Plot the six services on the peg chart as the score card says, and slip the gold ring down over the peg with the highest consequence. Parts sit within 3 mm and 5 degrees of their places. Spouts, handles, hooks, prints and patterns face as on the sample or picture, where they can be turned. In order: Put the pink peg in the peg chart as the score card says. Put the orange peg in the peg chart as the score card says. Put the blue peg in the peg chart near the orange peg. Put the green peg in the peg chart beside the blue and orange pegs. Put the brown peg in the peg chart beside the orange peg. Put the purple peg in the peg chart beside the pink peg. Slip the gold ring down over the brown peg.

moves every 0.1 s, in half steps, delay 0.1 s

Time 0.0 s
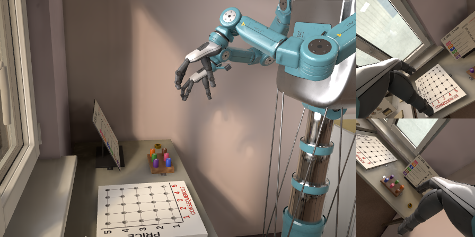C518 R524591619500600500404500472096t515488623i521606624m504606625e607546668 L516555519500600500596500528096t515512623i521394624m504394625e593527479

hold
B503502500
B511505500
B522510500
B533516500
B542521500
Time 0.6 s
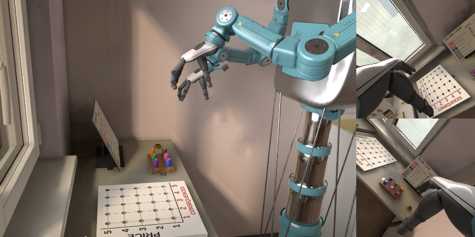C518 R517591613500600500404499472096t515488623i521606624m504606625e600546661 L509555513500600500596500528096t515512623i521394624m504394625e585527472

B548524500
B553526500
B556527500
B556527500
B554527500
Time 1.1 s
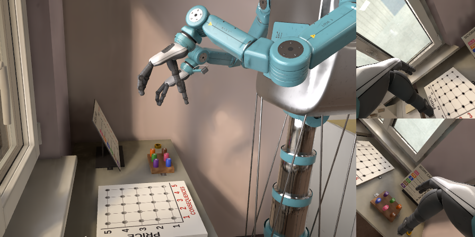C518 R495591593500600500404500472096t515488623i521606624m504606625e580546644 L487555492500600500596500528096t515512623i521394624m504394625e566527455

B551525500
B545522500
B537518500
B528514500
B518509500
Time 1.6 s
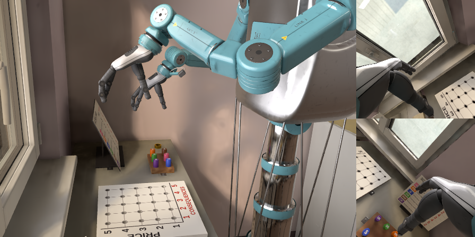C518 R474592573500600500404500472096t515488623i521606624m504606625e558546624 L465556473500600500596500528096t515512623i521394624m504394625e544527434

hold
hold
hold
hold
hold
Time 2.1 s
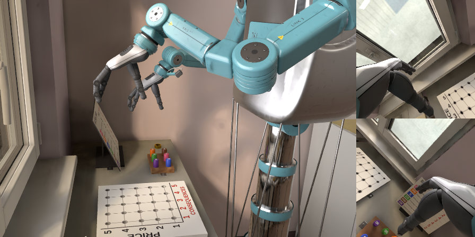C518 R472591572500600500404500472096t515488623i521606624m504606625e555546620 L464555471500600500596500528096t515512623i521394624m504394625e541527431

hold
hold
hold
hold
Re498504502 Le498504500
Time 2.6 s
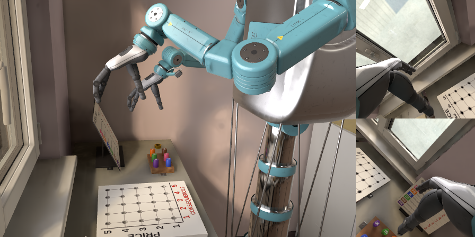C518 R472591571500600500404500472096t515488623i521606624m504606625e555546620 L463555471500600500596500528096t515512623i521394624m504394625e540527431

R500498500e496512504 L500498500e494510500
Re493518508 Le492514499
Re491522507 Le490516497
Re489526509 Le488520499
Re487530509 Le486522499
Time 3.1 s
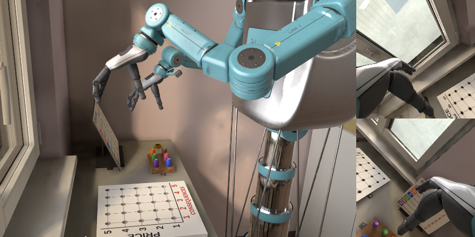C518 R472591571500600500404500472096t515488623i521606624m504606625e553551622 L463555471500600500596500528096t515512623i521394624m504394625e538531431

Re487530509 Le486522499
Re487528507 Le486522499
Re487526507 Le488520501
Re487522507 L500500500e488518501
R500502500e490518505 Le492514499
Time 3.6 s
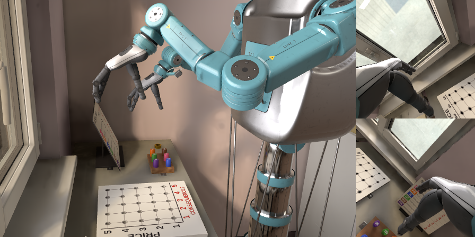C518 R472591571500600500404500472096t515488623i521606624m504606625e550559624 L463555471500600500596500528096t515512623i521394624m504394625e535537430

Re494512502 L500502500
hold
hold
hold
hold
R500504500 L500504500
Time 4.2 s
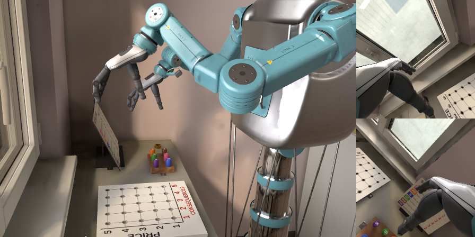C518 R472591571500600500404500472096t515488623i521606624m504606625e549560624 L463555471500600500596500528096t515512623i521394624m504394625e534538430

R500510500e498510500 L500512500e499520508
R500524500e498522502 L498524500e499540512
R498536500e496534502 L498538500e497556514
R498546500e498540502 L498546500e499562512
R500556500e502544500 L500556500e501568512
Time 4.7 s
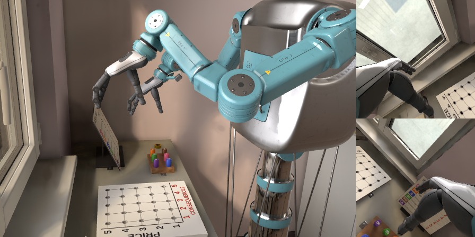C518 R472598571500600500404500472096t515488623i521606624m504606625e549567625 L463562471500600500596500528096t515512623i521394624m504394625e534548433

R500554500e502544500 L500554500e501564510
R500548500e500542500 L500548500e497558508
R500542500e498540502 L500544500e496554506
R500542500e498540502 L500542500e496554506
R500542500e498540502 L500542500e495552508
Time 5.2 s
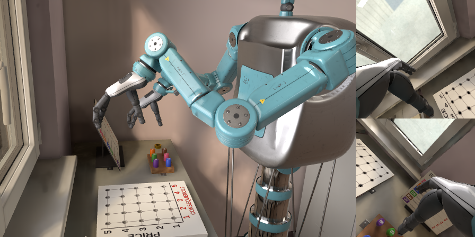C518 R472611571500600500404500472096t515488623i521606624m504606625e549578625 L463575471500600500596500528096t515512623i521394624m504394625e534564435

R500542500e498540500 L500542500e495552508
R500540500e498540502 L500542500e494552506
R500542500e498542502 L500542500e493554508
R500544500e498542502 L500544500e493556510
R500544500e498542502 L500544500e495556510
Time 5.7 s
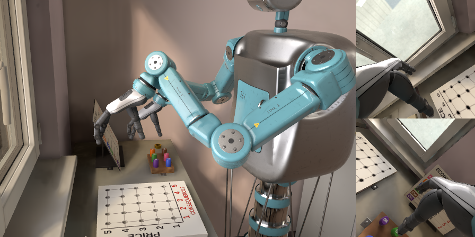C518 R472622571500600500404500472096t515488623i521606624m504606625e549589625 L463586471500600500596500528096t515512623i521394624m504394625e532579437

R500540500e498540502 L502540500e493556512
R502532500e496538504 L500532500e489552513
R502520500e496528504 L500518500e489540513
Le495520512
R500500500
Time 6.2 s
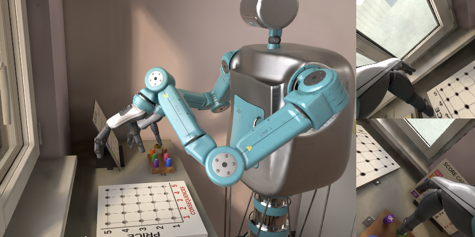C518 R472630571500600500404500472096t515488623i521606624m504606625e548597626 L463594471500600500596500528096t515512623i521394624m504394625e530591440

hold
hold
hold
hold
hold
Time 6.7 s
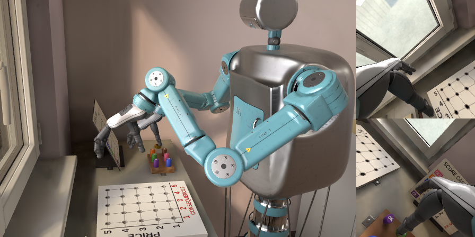C518 R472630571500600500404500472096t515488623i522605624m505606625e548597626 L463594471500600500596500528096t515512623i521394624m504394625e531590440

Ri501500500m501500500
Ri502500500m502500500
Ri502500500
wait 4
R504500502500494500500t500503501i500494501m500497500 L502500494
R508500507500488500500t500508501i500488501m500491500 L507500484e506498478
R517500513500482500500t500511501i501486501m500488500 L512500471e509494459
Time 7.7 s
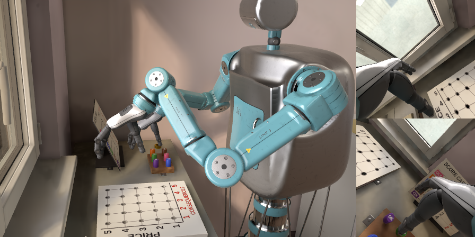C518 R473630572500600500405500468094t515491624i523599625m506603625e549595628 L464594469500600500596500528096t515512623i521394624m504394625e531590438

R527502518500478500500t500512500i501488500m500488500 L517500457e514492445
R536502525500476500500t500511500i500489500m501488500 L518500451e518492441
R544500529500476500500t500512500i500489500m501488500 L517500453e519496451
R550500536500476500500t500513500i500489500m500488500 L515500465
R553502538500476498500t500512500i500488500m500488500 L510500477
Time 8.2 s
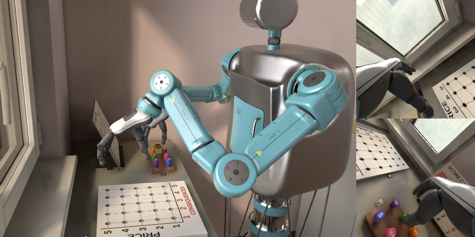C518 R483630579499600500414499449056t515510624i524580626m507583625e561585635 L468594458500600500596500528096t515512623i521394624m504394625e535589426

R552512536500476498500t500511500i500495500m500488500
R542522531500476500500t500508500i500495500m500495500
R529530522500476500500t500502500m500496500
R517534513500476500500t500499500i500499500m500499500
R508534505502474500500t500504499i500497499m500496499
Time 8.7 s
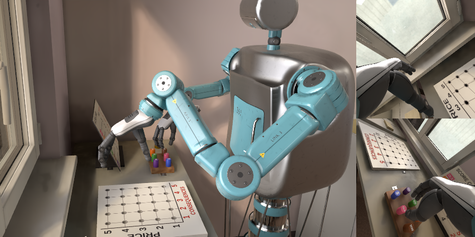C518 R492636586500600499428499431037t515520625i524572626m507572625e570577638 L469594457500600500596500528096t515512623i521394624m504394625e536589425

R502534502502474500500t500502500i500500499m500499500
R500532500500476498500t500504500i500498500m500498500
R500530500500476498500t500500501i500501500m500501500
R500528500500480500500m500501500
R500526500500486500500t500499500i500501500
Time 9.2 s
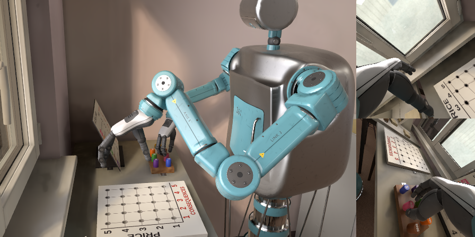C518 R493644586500600500445500417033t515523625i524571625m507571625e563574641 L469594457500600500596500528096t515512623i521394624m504394625e536589425

R500520500
R500514500500498500500
hold
R500504500
R500502500
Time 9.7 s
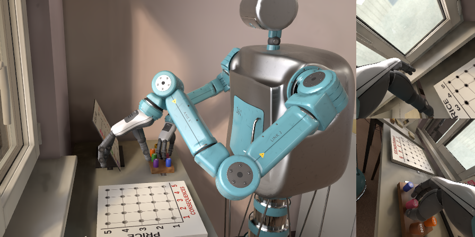C518 R493648586500600500447500415034t515522625i524571625m507571625e561575640 L469594457500600500596500528096t515512623i521394624m504394625e536589425

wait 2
R500502500t500506500i500495500m500495500
R500504500t500512500i500490500m500489500
Rt500509500m500492500
Rt500505499i500498500m500498500
Rt500508497i499498499m500497498
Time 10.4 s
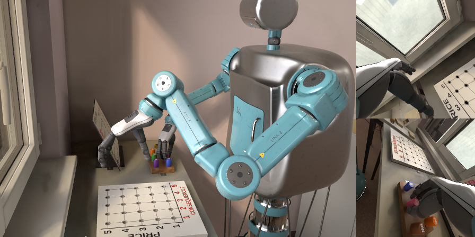C518 R493648586500600500447500415018t515531625i524563625m507563625e561575640 L469594457500600500596500528096t515512623i521394624m504394625e536589425

Rt501510497i499497499m500496498
Ri499496499
R500498500i499495499m499495498
R500486500
R500472500
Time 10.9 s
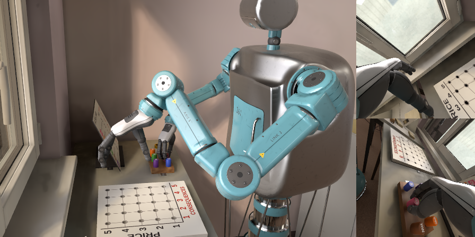C518 R493648586500600500447500415016t515533624i523563625m506563625e561575640 L469594457500600500596500528096t515512623i521394624m504394625e536589425

R498448496t500509497i500495498 L500500498
R493432485
R483436457t500510497
R473452432
R469474426
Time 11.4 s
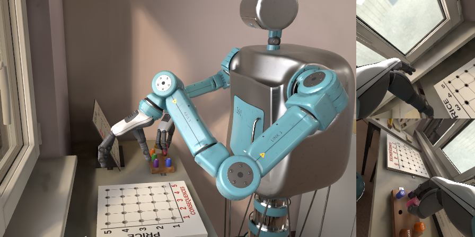C518 R490634580500600500447500415015t515533624i524563625m506563625e555571642 L469594457500600500596500528096t515512623i521394624m504394625e536589425

R471490430
R473498434
R472500436e442538474
R471502434e465584455
R471500426
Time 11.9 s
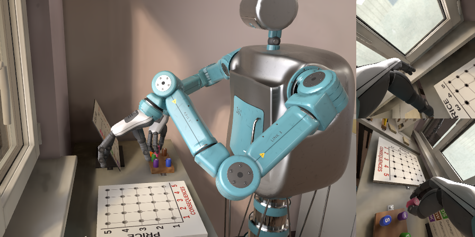C518 R483632562500600501447501415015t515533624i524563625m506563625e537578637 L469594457500600500596500528096t515512623i521394624m504394625e536589425

R466498415
R459500403
R455498395
R455498393
R457498393
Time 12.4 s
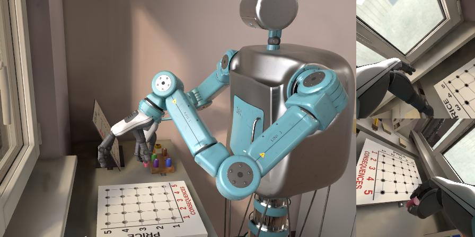C518 R473632537501600500447501415015t515533624i524563625m506563625e522598613 L469594457500600500596500528096t515512623i521394624m504394625e536589425

R457498393
R457498395
R457498395
R457500395
R455500395
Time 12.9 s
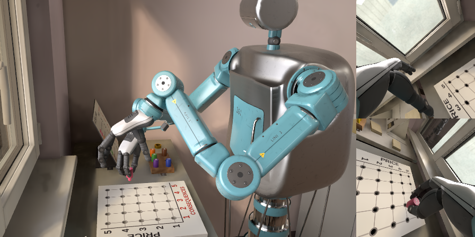C518 R461632509501600501448501415015t515533624i524563625m506563625e508602585 L469594457500600500596500528096t515512623i521394624m504394625e536589425

R457504397
R459510401
R469528424e483484431
R479548452e497494458
R489552479 L500500502
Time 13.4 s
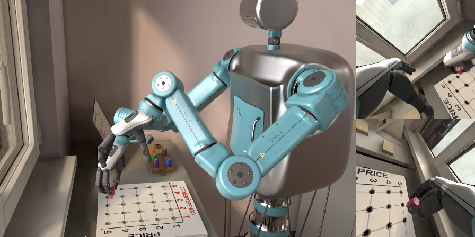C518 R451636484501600501448501415015t515533624i524563625m506563625e502598563 L469594457500600500596500528096t515512623i521394624m504394625e536589425

R496540494
R500524500
R500512502
hold
Rt501509498i499494499m500495499
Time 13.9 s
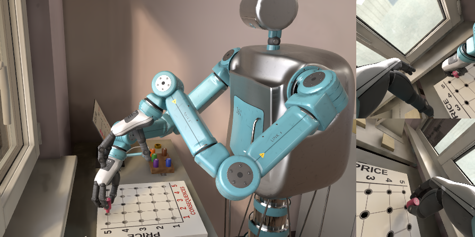C518 R451643483500600500448500415015t515533624i524563625m506563625e503599562 L469594457500600500596500528096t515512623i521394624m504394625e536589425

hold
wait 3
R500502500
R498506502500502500500
R498508502
R498510500500502500500
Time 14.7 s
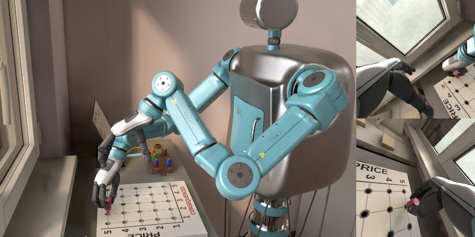C518 R450644483500600500447500415015t515532624i524562625m506562625e504600562 L469594457500600500596500528096t515512623i521394624m504394625e536589425

R500512500
R500512500
R500512500
R500512500
R500512500
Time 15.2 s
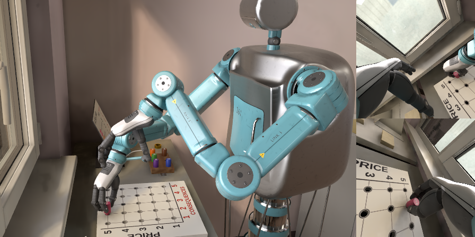C518 R450647483500600500446500416015t515532624i524562625m506562625e504600562 L469594457500600500596500528096t515512623i521394624m504394625e536589425

R500510500
R500508500
hold
hold
R500504502500502500500t501506498i499497499m500498499
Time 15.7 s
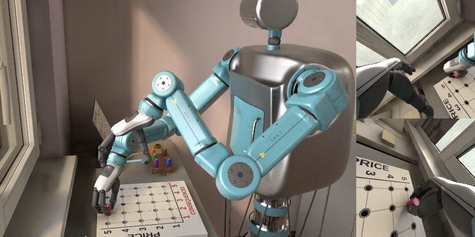C518 R450648483500600500446500416015t515532624i524562625m506562625e505600561 L469594457500600500596500528096t515512623i521394624m504394625e536589425

Rt500501500i500499500m500499500
R500502502500502500500t500499500i500501500m500501500
Rt500499500i500502500m500502500
Rt500498500i500503500m500503500
R500500500t500498500i500503500m500503500
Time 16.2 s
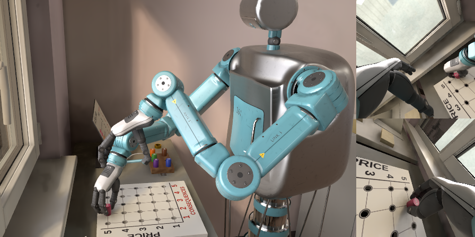C518 R450649483500600500445500416019t515530624i524564625m506564625e505601562 L469594457500600500596500528096t515512623i521394624m504394625e536589425

R500488500t500495500i500505500m500504500
R500472500i500503500
R502448506i500502500
R505434516m500501500
R511444547
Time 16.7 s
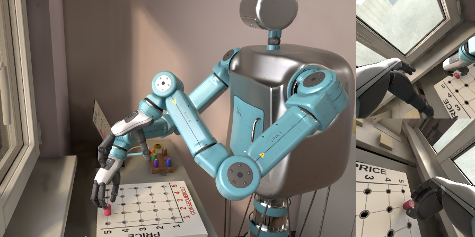C518 R451639484500600500445500416028t515525624i524568625m506568625e503600564 L469594457500600500596500528096t515512623i521394624m504394625e536589425

R518464580
R523484602
R524496608
R526502610
R528502610
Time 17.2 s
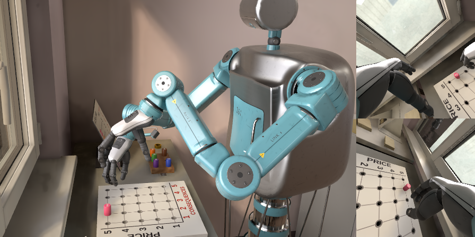C518 R456634507500600500445499416028t515525624i524568625m506568625e507602583 L469594457500600500596500528096t515512623i521394624m504394625e536589425

R526500610
R526500610
R526500610
R526500608
R524502608
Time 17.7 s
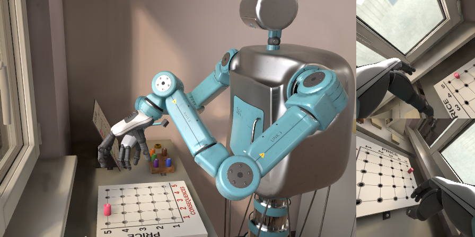C518 R463634536499600499445499416028t515525624i524568625m506568625e518598610 L469594457500600500596500528096t515512623i521394624m504394625e536589425

R524502610
R526500610
R526500608
R523500598
R520502586500498500500e512378551
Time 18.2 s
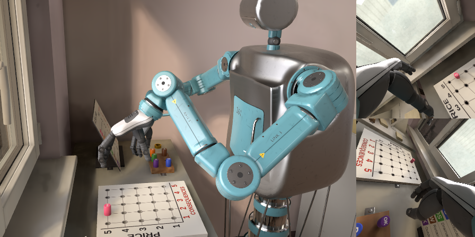C518 R470634568500600499445499416028t515525624i524568625m506568625e534574637 L469594457500600500596500528096t515512623i521394624m504394625e536589425

R519502572500496498500e478342534
R518500561e455336511
R512498559e466374494 Le500498500
R510498561502502500500e494424494
R512504563e512464501
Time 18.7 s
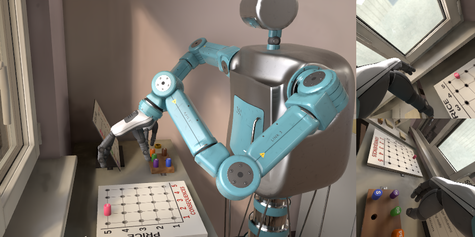C518 R475634585500600500446500416028t515525624i524568625m506568625e528540641 L469594457500600500596500528096t515512623i521394624m504394625e536589425

R515520565
R516536561500500500500
R511550539
R507552517
R504544504
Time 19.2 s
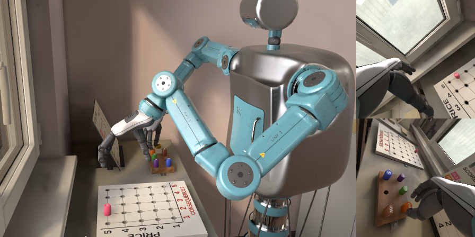C518 R477644597500600500446500416028t515525624i524568625m506568625e531544642 L469594457500600500596500528096t515512623i521394624m504394625e536589425

R502530500
R500516500
R500506500
hold
hold
R500500500
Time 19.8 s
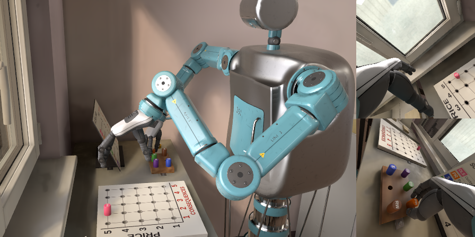C518 R477648597500600500446500416028t515525624i524568625m506568625e531548642 L469594457500600500596500528096t515512623i521394624m504394625e536589425

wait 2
R500502500t500504500i500497500m500497500
Rt500505500i500496500m500495500
R500502500t500505500i500496500
Rt500504500i500495500m500495500
Rt500504500i500496500m500495500
R500498500t500499500m500499500
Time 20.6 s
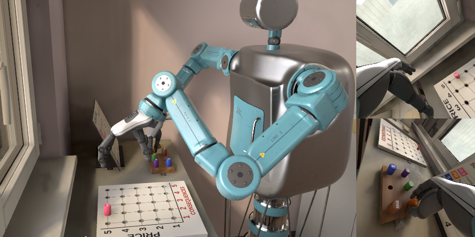C518 R477648597500600500446500416018t515530624i524563625m506563625e531548642 L469594457500600500596500528096t515512623i521394624m504394625e536589425

R500488500t501504498i499499499m500499499
R500474498t501509497i499498499m500498498
R500450494t501513497i499496499m500496498
R501434486t501510497
R501436462i499494498m500495498
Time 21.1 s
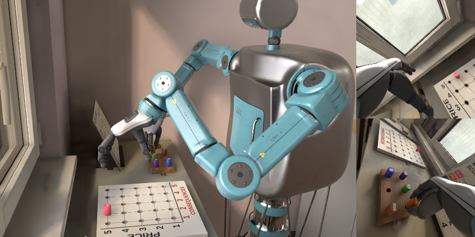C518 R477641596500600500446500416015t515533624i524563625m506562625e531540642 L469594457500600500596500528096t515512623i521394624m504394625e536589425

R502450438
R503472436
R502490444t500510498
R502498450e448472470
R506500444498498498500e471504488
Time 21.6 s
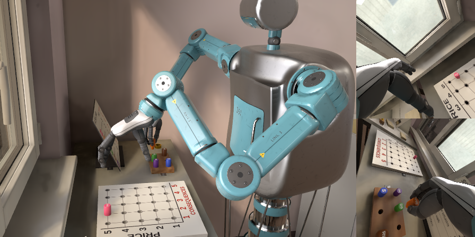C518 R478632583500600501446500416015t515532624i524562625m506562625e526532639 L469594457500600500596500528096t515512623i521394624m504394625e536589425

R508502440e515568519
R504502446500502502500e557630538
R499498452e572664527
R500498448
R503502434
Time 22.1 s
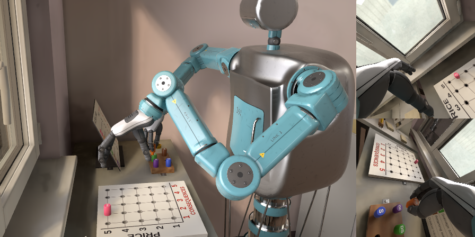C518 R479632568500600500446500416015t515532624i524562625m506562625e533562641 L469594457500600500596500528096t515512623i521394624m504394625e536589425

R506502410
R507502394
R506500388
R506498388
R508498388
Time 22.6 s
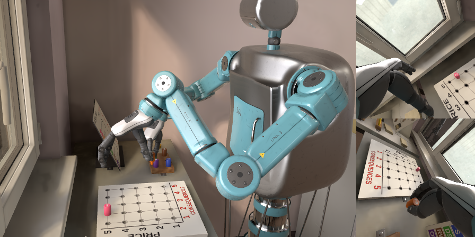C518 R480632546500600500447500415015t515532624i524562625m506562625e529588628 L469594457500600500596500528096t515512623i521394624m504394625e536589425

R508504392
R507510396498498500500
R506524416
R504544446
R502550472
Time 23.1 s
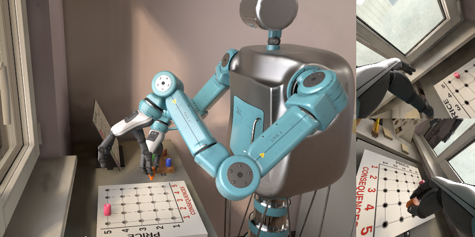C518 R482635517500600500447500415015t515532624i524562625m506562625e522606601 L469594457500600500596500528096t515512623i521394624m504394625e536589425

R501542490
R500526498
R500512502
R500504500
hold
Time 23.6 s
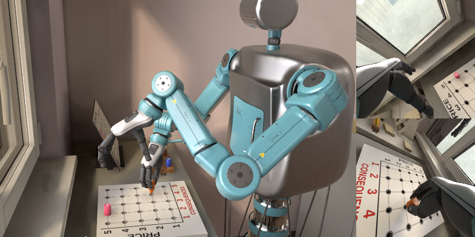C518 R482643515500600500447500415015t515532624i524562625m506562625e524607600 L469594457500600500596500528096t515512623i521394624m504394625e536589425

hold
hold
R500500502
R500504502500502500500
R500508500
R500510500500502500500
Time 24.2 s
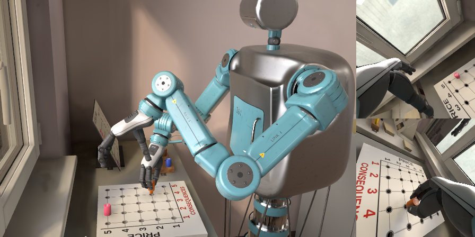C518 R482644515500600499447499415015t515532624i524562625m506562625e524608600 L469594457500600500596500528096t515512623i521394624m504394625e536589425

R500510500500502500500
R500512500
R500512500
R500512500
R500510500
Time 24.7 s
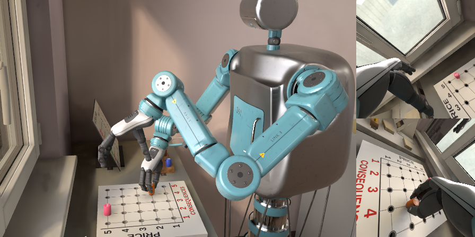C518 R482647515500600499446500416015t515532624i524562625m506562625e525608600 L469594457500600500596500528096t515512623i521394624m504394625e536589425

R500510500
R500508500
hold
hold
R500502500500502500500t500505499i500498500m500498500
Rt500499500i500499500m500499500
